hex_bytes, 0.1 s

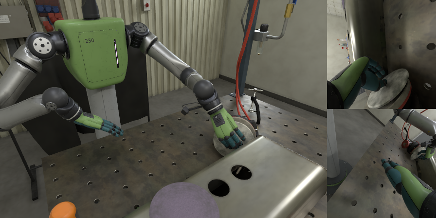R -277 467 627, -8 100 -3, 89 9 45, 30, tips 56 104 74, 27 143 97, 4 153 102, -18 145 97, -40 123 85. L 244 463 593, 63 76 17, 2 -24 97, 12, tips 15 -33 125, 21 -61 125, 4 -60 125, -12 -61 122, -28 -63 109. Camera 544, -1 47 88, 100 2 0

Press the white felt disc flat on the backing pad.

800800800800800800B1380080080080080080080080080080080080080080080080281180E800800800DC5800800800800800800800800800800800800800800800
